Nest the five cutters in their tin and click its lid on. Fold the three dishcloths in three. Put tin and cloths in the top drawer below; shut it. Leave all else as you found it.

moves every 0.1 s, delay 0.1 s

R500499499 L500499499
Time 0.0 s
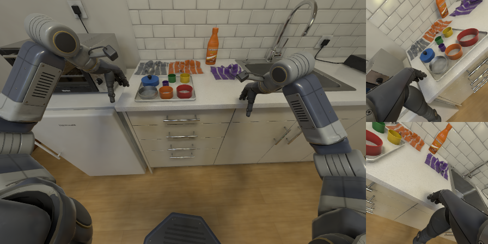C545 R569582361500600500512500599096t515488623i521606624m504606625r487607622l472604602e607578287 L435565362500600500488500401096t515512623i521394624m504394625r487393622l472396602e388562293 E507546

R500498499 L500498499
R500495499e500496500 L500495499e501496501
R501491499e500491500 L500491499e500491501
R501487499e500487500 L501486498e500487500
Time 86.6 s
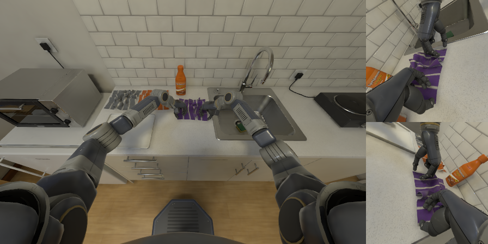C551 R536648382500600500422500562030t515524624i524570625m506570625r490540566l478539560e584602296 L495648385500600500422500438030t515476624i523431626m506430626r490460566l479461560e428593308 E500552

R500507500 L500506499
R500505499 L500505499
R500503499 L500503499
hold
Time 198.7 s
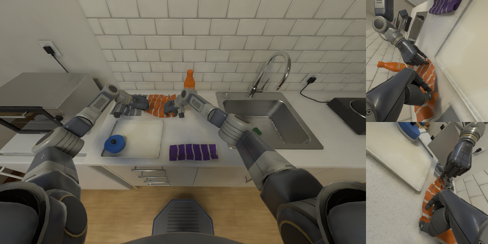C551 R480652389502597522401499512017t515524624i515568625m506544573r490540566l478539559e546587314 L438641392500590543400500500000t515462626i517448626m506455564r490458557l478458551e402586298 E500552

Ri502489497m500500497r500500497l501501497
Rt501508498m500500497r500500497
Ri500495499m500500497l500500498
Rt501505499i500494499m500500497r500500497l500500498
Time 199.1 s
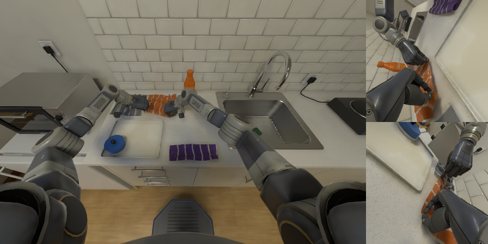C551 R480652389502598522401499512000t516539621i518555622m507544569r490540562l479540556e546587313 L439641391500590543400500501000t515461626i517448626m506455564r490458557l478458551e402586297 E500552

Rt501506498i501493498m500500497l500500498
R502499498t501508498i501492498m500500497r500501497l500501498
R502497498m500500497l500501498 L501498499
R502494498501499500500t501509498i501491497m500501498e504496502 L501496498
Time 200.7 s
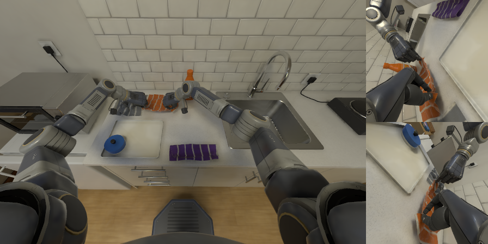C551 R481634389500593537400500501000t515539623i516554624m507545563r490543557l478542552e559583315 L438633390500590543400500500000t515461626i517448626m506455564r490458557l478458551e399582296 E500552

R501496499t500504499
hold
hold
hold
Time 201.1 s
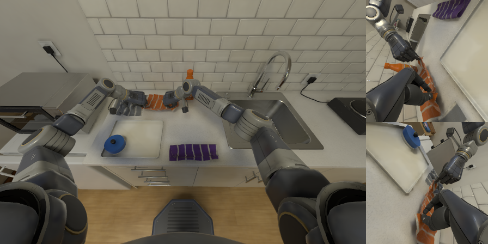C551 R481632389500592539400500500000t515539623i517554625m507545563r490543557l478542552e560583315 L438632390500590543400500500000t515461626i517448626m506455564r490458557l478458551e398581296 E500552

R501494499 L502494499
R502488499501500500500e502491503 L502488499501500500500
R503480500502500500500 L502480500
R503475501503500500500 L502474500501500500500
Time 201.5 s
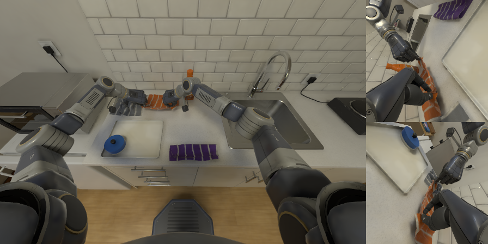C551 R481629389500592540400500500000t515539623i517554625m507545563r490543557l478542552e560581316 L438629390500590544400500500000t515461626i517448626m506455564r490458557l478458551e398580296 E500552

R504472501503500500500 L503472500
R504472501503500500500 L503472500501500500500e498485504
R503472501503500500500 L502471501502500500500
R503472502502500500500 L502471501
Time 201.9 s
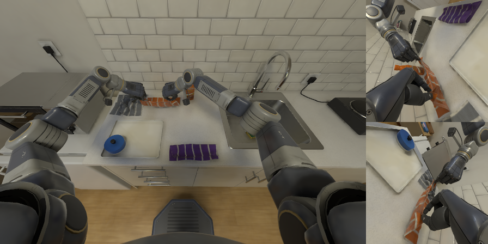C551 R482617391500590544400500500000t515539623i517554625m507545563r490543557l478542552e563576317 L439616391500589545400500501000t515461626i517448626m506455564r490458557l478458551e396575296 E500552

R503471502502500500500 L502472501502500500500
R504472501503500500500 L503472501
R506473501503500500500e505486502 L504473501502500500500e502485504
R507473501503500500500 L507472501503500500500
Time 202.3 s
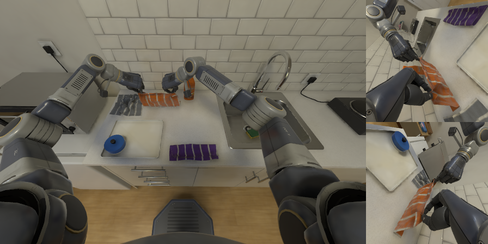C551 R483604392500588547400500500000t515539623i517554625m507545563r490543557l478542552e564571318 L440604392500588548400500501000t515461626i517448626m506455564r490458557l478458551e396570297 E500552

R509473501504500500500 L508473501504500500500
R511474501504500500500 L509474501504500500500
R511474501504500500500 L510474501504500500500
R512475502504500500500 L512475502504500500500
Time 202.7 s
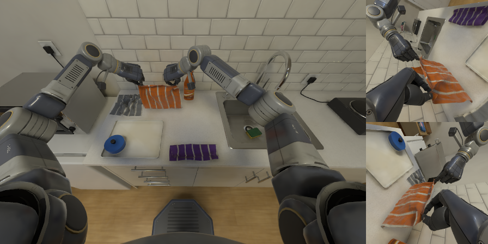C551 R487593393500585552400500500000t515539623i517554625m507545563r490543557l478542552e568566318 L443593394500585552400500501000t515461626i517448626m506455564r490458557l478458551e395564298 E500552

R514479503504500500500 L514478503504500500500e505489506
R517483503503500500500 L517483503503500500500e506490506
R522490504503500500500e513496497 L521490504503500500500e509494508
R525495505503500500500 L525496505503500500500
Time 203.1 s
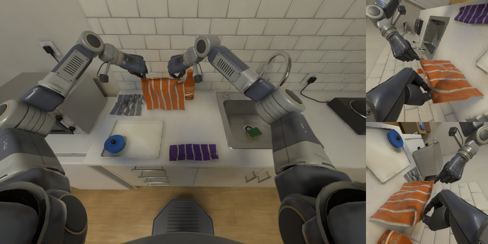C551 R493584395500582557400500500000t515539623i517554625m507545563r490543557l478542552e572562318 L449584396500582557400500500000t515461626i517448626m506455564r490458557l478458551e397560300 E500552

R527498506503500500500 L527498506503500500500
R528500506502500500500 L527499506503500500500
R528500506502500500500 L527499506503500500500
R527500506503500500500 L527500506503500500500e514498510
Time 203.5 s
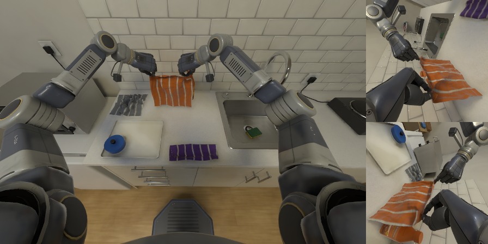C551 R505583399500580560400500500000t515539623i517554625m507545563r490543557l478542552e578563315 L461583399500580560400500501000t515461626i517448626m506455564r490458557l478458551e401559304 E500552

R527500506503500500500t500504499 L527500506503500500500
R527499506502500500500 L527499505503500500500
R527500506502500500500 L527499505502500500500
R527500506503501500500i500495499e510503495 L527499506502500500500
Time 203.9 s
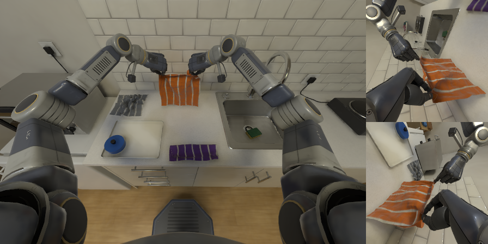C551 R517584402500578563400500500000t515539623i517554625m507545563r490543557l478542552e584566313 L473584402500577563400500501000t515461626i517448626m506455564r490458557l478458551e407559308 E500552

R527499506503500500500e510501495 L526499506503500500500e519497510
R526498506503500500500t501505499i501495498 L526499505503500500500e518495510
R526499506502500500500i501494498 L526499506503500500500
R525500505502500500500t501506498 L525500505503500500500
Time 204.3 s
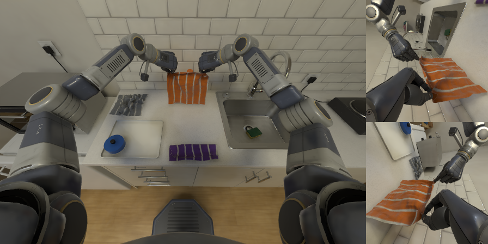C551 R529583406500575566400500500000t515540624i517554625m507545563r490543557l478542552e588567310 L485583406500575566400500501000t515461626i517448626m506455564r490458557l478458551e414557312 E500552

R520500504502500500500 L519500503
R513500502 L512500502502500500500
R505499500 L505499500
L500499499
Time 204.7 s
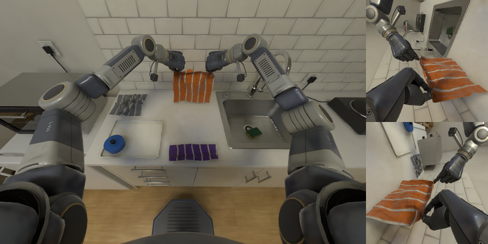C551 R537583408500574568400500500000t515539624i516554625m507545564r490543557l478542552e590568309 L492583408500573568400499501000t515461626i517448626m506455564r490458557l478458551e420557315 E500552

hold
hold
R500499498501500500500
hold
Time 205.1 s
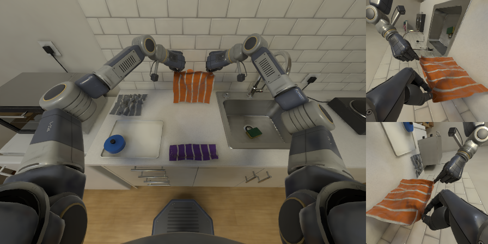C551 R537583408500573568400500500000t515539624i516554625m507545564r490543557l478542552e591568309 L492583408500573568400500501000t515461626i517448626m506455564r490458557l478458551e421557315 E500552

L499500498
hold
hold
hold
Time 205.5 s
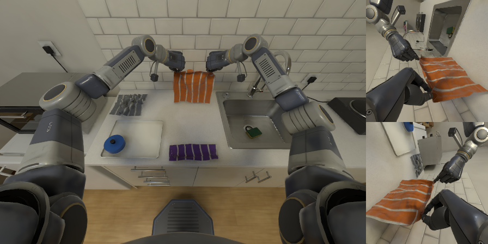C551 R537583408500573568400500500000t515539624i516554625m507545564r490543557l478542552e591568308 L492583408500573568400500501000t515461626i517448626m506455564r490458557l478458551e420557315 E500552

hold
hold
hold
hold
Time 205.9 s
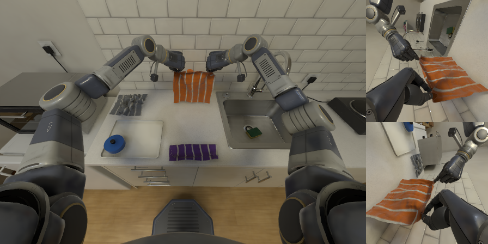C551 R537583408500573568400500500000t515539624i516554625m507545564r490543557l478542552e591568308 L492583408500573568400500501000t515461626i517448626m506455564r490458557l478458551e420557315 E500552

hold
hold
hold
hold
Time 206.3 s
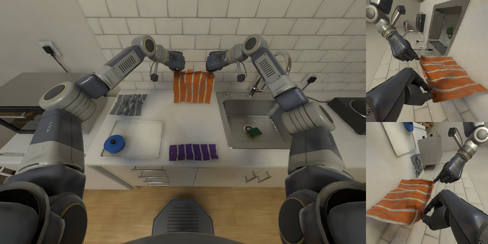C551 R537583408500573568400500500000t515539624i516554625m507545564r490543557l478542552e591568308 L492583408500573568400500501000t515461626i517448626m506455564r490458557l478458551e420557315 E500552

hold
hold
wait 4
R500500498 L499500498
R500503497498500500500 L499502496498500500500
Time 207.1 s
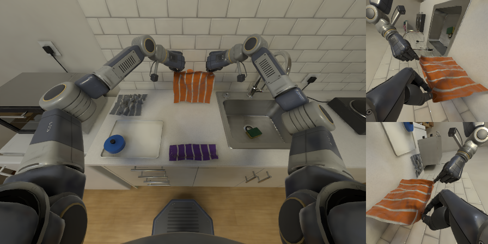C551 R537583408500573568400500500000t515539624i516554625m507545564r490543557l478542552e591568308 L492583408500573568400500501000t515461626i517448626m506455564r490458557l478458551e420557315 E500552

R500506496497500500500 L499506495496499500500
R499511493495500500500 L499511493495499500500
R500515491492500500500 L498516491493500500500
R500515489491500500500 L498515488491500500500
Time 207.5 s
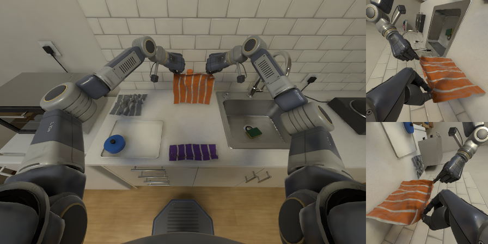C551 R537586407500576565400500500000t515539623i516554625m507545564r490543557l478542552e590569309 L492586407500576564400500500000t515461626i517448626m506455564r490458557l478458551e421558315 E500552

R499513486491500500500e500498500 L499512486491500500500
R500509483490500500500 L499510483490500500500
R500506481490500500500 L499507481489500500500e501498500
R500506480490500500500 L499506480489500500500e501496501
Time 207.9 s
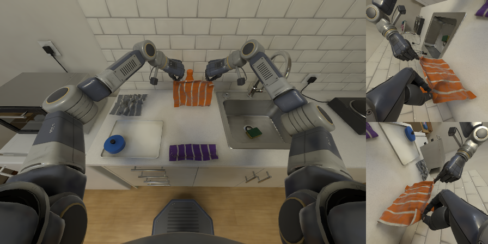C551 R537593401500585553400500500000t515540623i516554625m507545564r490543557l478542552e591569308 L492593401500585553400500500000t515461626i517448626m506455564r490458557l478458551e420560315 E500552

R500506480489500500500 L499506480489500500500
R499505481488500500500 L499506481489500500500
R499505481489500500500t501507498i501493497 L499505481489500500500
R500506480489500500500t501506499i501494498 L499506480489500500500
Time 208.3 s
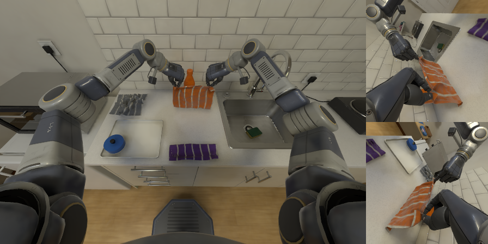C551 R537595393500592540400500500000t515540623i516554625m507545564r490543557l478542552e592568308 L491595393500592540400500500000t515461626i517448626m506455564r490458557l478458551e420558315 E500552

R500507480489500500500 L499506480489500500500
R499506480489500500500 L500506480489500500500
R500506480489500500500i501492497e499497501 L500506480489500500500
R500506481489500500500 L499507480489500500500
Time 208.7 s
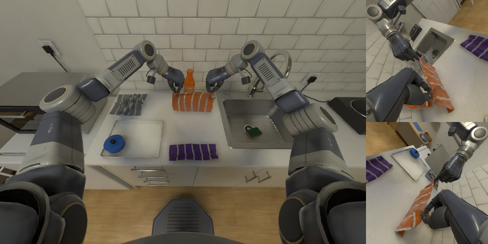C551 R537599383500598522400500501000t515540624i516555625m507545564r490543557l478542552e592569307 L491599383500598521400500500000t515461626i517448626m506455564r490458557l478458551e419559315 E500552

R499506481489500500500t501506498 L499507480489500500500
R499507480489500500500 L499507481489500500500
R500507480489500500500 L499506481490500500500
R500507480489500500500 L500507481490501500500e502501501
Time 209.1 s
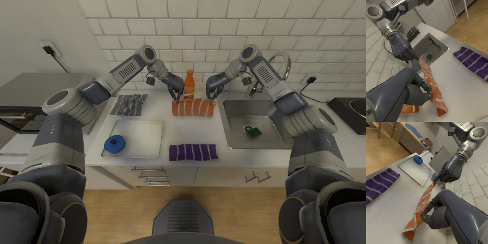C551 R536603374500600505400500501000t515541624i516555625m507545564r490543557l478542552e593570307 L491603374500600505400500500000t515461626i517448626m506455564r490458557l478458551e419562314 E500552

R500507481489500500500 L500507480489500501500e503502501
R500507481489500500500 L500506480489500501500e503506500
R500507481489500500500 L500507480489500500500e503506501
R499507480490499500500 L499507481489500500500
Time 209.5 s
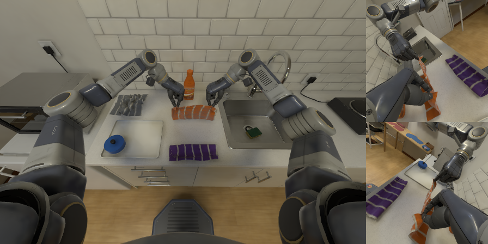C551 R537607365500599488400500501000t515541624i516555625m507545564r490543557l478542552e593573306 L491607365499599488400499500000t515461626i517448626m506455564r490458557l478458551e419563314 E500552

R499507481490499500500 L499508481490500500500
R500509482491500500500 L499510482491500500500
R500512483492500500500e500506498 L499512484492500500500
R499514485494500500500e501506497 L499514485493500500500
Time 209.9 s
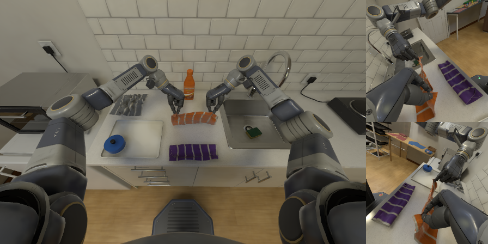C551 R537610357500596473400500500000t515541624i516555625m507545564r490543557l478542552e593576305 L491610357500596473400500500000t515461626i517448626m506455564r490458557l478458551e418567313 E500552

R499516487495500500500 L499516486495500500500
R500517487495500500500 L499517487496500500500
R500517487496500500500 L500517488496500500500
R500517487496500500500 L500517487496500500500
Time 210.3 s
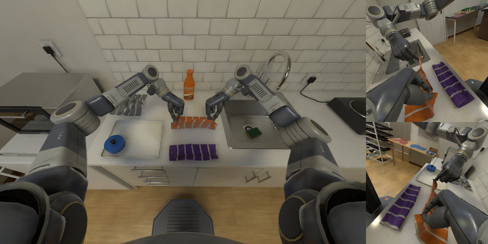C551 R536617351500593464400500500000t515541624i516555625m507545564r490543557l478542552e594580303 L491617351500593464400500500000t515461626i517448626m506455564r490458557l478458551e417572312 E500552

R500517487496500500500 L499517487496500500500e500509498
R500517487496500500500 L499517488496500500500e501508498
R500517488495500500500 L500517487496500500500e502510498
R500517488496500500500 L499517487496500500500e501511497
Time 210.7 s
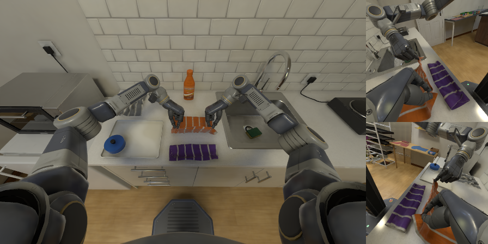C551 R537626345499591458400500500000t515541624i516555625m507545564r490543557l478542552e594586300 L491625345500591458400500500000t515461626i517448626m506455564r490458557l478458551e417577310 E500552

R499516488496500499500 L499516488496500500500e501510497
R499512490497500500500 L499512490497500500500
R500507493498500500500 L500508493498500500500
R500503496 L500503496499500500500
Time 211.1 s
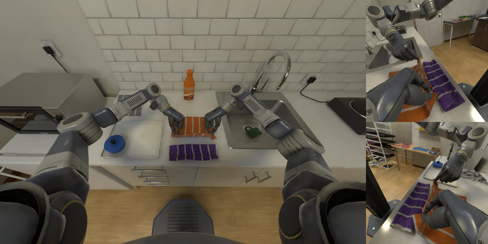C551 R536632341500588453400500501000t515541624i516555625m507545564r490543557l478542552e594590298 L491632340500588453400500500000t515461626i517448626m506455564r490458557l478458551e416581309 E500552

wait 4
R499499499
hold
hold
hold
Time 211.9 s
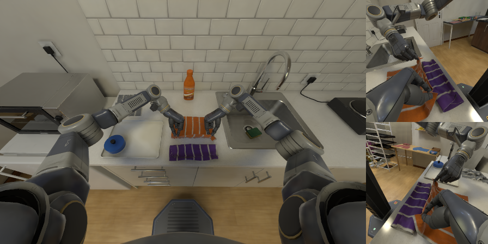C551 R536633340500588452400500501000t515541624i516555625m507545564r490543557l478542552e594590298 L491633340500588452400500500000t515461626i517448626m506455564r490458557l478458551e416582309 E500552

R499500501 L499501502
R499501504 L499502505
R500503509 L500502508
R500504512 L500503511
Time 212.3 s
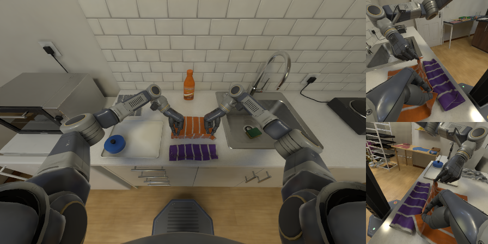C551 R536634342500588452400500501000t515541624i516555625m507545564r490543557l478542552e593590299 L491634342500588452400500500000t515461626i517448626m506455564r490458557l478458551e417582309 E500552

R500504512 L500504513
R500503512 L500504513
R500503513 L499504512
R499504512501500500500 L499504512
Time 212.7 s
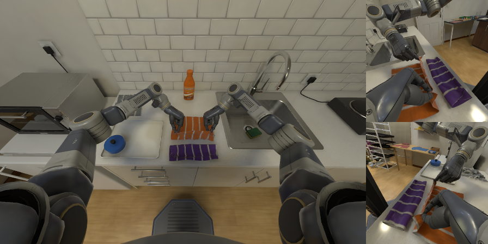C551 R536636348500588452400500501000t515541624i516555625m507545564r490543557l478542552e589588303 L491636348500588452400500500000t515461626i517448626m506455564r490458557l478458551e423581311 E500552

R499505511502500500500 L500505512502500500500
R500506511502500500500 L500506511
R500507511503500500500 L499506510503500500500
R500507510504500500500 L499507510504500500500
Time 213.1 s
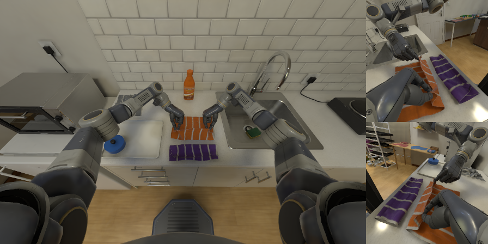C551 R536639354499589454400500501000t515541624i516555625m507545564r490543557l478542552e583586307 L491639354500588453400500500000t515461626i517448626m506455564r490458557l478458551e429581314 E500552

R500507509504500500500 L499508510504500500500
R500508509504500499500 L500508509504500500500
R500510508504500499500 L500509508504500500500
R500510507504500500500 L499510506504500500500
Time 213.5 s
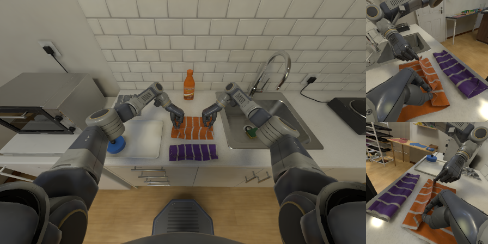C551 R536643359500591459400500501000t515541624i516555625m507545564r490543557l478542552e579585309 L491643359500591459400500500000t515461626i517448626m506455564r490458557l478458551e434581315 E500552

R500511506504500500500 L499511505504500500500
R500511504504500500500 L499511504505500500500
R500508502504500500500 L499509502
R500505501503500500500 L499505501502500500500
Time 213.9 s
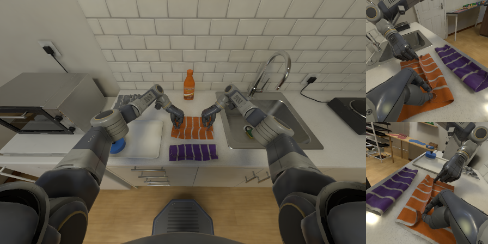C551 R536648362500593464400500501000t515541624i516555625m507545564r490543557l478542552e576586310 L491648362500593464400500500000t515461626i517448626m506455564r490458557l478458551e437582315 E500552

L500502499
hold
hold
L499499498
hold
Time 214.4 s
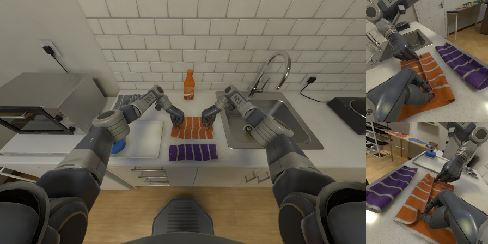C551 R536649363500594466400500501000t515541624i516555625m507545564r490543557l478542552e576586310 L491649363500594465400500500000t515461626i517448626m506455564r490458557l478458551e438583315 E500552

hold
hold
hold
R500499497 L499498497
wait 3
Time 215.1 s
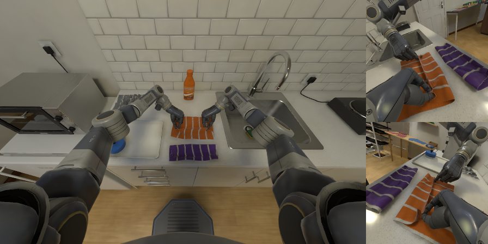C551 R537649363500594466400500501000t515541624i516555625m507545564r490543557l478542552e576586310 L491649363500594465400500500000t515461626i517448626m506455564r490458557l478458551e438583315 E500552

Rt501503499i501494498m500500501r500500501l501499501 Lt501489497i500508497m500500501r500500501l500500501
Rt500495500i500503500m500501503r500498503l501498502 Lt501500499i499498500m500501505r500501502l501501504
Rt500486500i499512500m500500505r500498506l501498506 L498499498t501511499i499486500m500500506r500502506l501502506
Rt500484500i499515500m499499508r500499504l500499504 Lt501515499i499483499m500500506r500501504l501502506
Lt500514499i499485499m500500503
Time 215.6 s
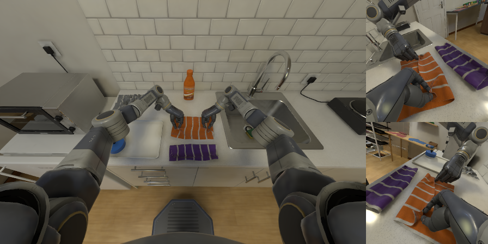C551 R537649363500594466400500501006t515532624i516561625m507545568r490541561l479540556e576586310 L491649363500594465400500500003t515466625i516441626m506456569r490459561l479460556e438583315 E500552

Rm500499504r500500502l500500502 L500499498m500500502r500500502l500501502
Rm500500502 Lt500503500m500500502l500500502
Rr500500502 Lr500500502
R500499499t500499501m500500501r500500502l501500501 Lm500500502r500500502
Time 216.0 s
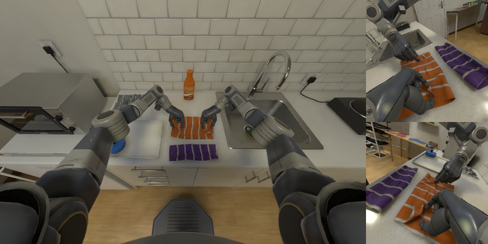C551 R537649363500594466400500501018t515524624i515570625m506544573r490541564l478540558e576586310 L491649363500594465400500500020t515477624i515429625m507456572r490459563l479461559e438583315 E500552

L499499498r500500502
R500499499l500500501 L498499499t500498500m500501502
R501499499r500500501 L498499499t500494499i500504499m500501500l500500499
R502499499 L498498499t501489498i501509499m500500497r500500497l501500497
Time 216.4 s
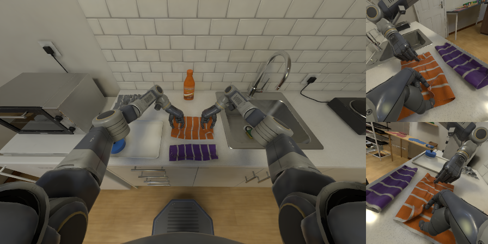C551 R537649363500594466400500501019t515523625i515570625m506544574r490541565l479539559e575586310 L490649363500594465400500500018t515476624i515429625m507456574r490459565l479461560e438583315 E500552

R502498499 L498498499t501489497i501510498m500500497
R501497499 L498497499t501493499i501506499m500500497r500500497l501500497
R501495499 L498495500t500499500i500501500m500500497r500500497l501500498
R501493499501500500500 L498493500501500500500t499511502i499491502m500500502r500500502l500500502
